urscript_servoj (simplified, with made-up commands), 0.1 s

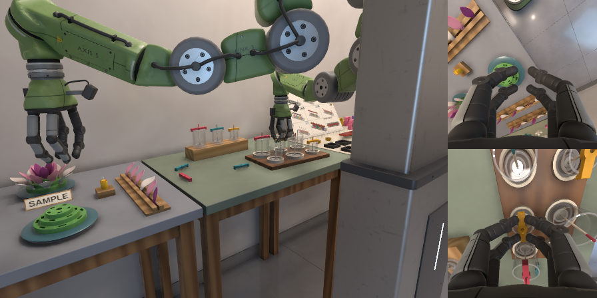R joints 15 -6 56 52 135 127 -51, 509 -310 881, 0 0 -100, -99 15 0, 7, tips 18 -12 146, 18 11 146, -18 13 146, -18 -10 146. L joints 53 -24 91 47 117 151 27, 319 514 1007, 0 0 -100, -80 60 0, 16, tips 18 16 146, 18 -16 146, -18 -16 146, -18 16 146. Torso joints 767. Base. Camera -314 540 1149, 80 -54 -26, -56 -82 -4
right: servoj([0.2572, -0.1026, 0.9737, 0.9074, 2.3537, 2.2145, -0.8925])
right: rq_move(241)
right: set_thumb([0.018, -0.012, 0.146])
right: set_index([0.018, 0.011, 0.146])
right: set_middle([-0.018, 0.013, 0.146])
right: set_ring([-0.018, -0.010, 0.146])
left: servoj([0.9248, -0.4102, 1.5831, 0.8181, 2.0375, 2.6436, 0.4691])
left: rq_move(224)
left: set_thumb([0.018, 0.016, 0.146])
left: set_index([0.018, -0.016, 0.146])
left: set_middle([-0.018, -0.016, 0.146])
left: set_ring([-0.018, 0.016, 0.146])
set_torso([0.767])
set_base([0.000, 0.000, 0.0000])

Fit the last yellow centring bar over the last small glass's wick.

right: servoj([0.2563, -0.1018, 0.9688, 0.9084, 2.3572, 2.2091, -0.8883])
right: rq_move(255)
right: set_thumb([0.018, -0.013, 0.146])
right: set_index([0.018, 0.010, 0.146])
right: set_middle([-0.018, 0.012, 0.146])
right: set_ring([-0.018, -0.009, 0.146])
left: servoj([0.9246, -0.4094, 1.5818, 0.8182, 2.0386, 2.6433, 0.4696])
left: rq_move(223)
set_base([0.000, 0.000, 0.0001])
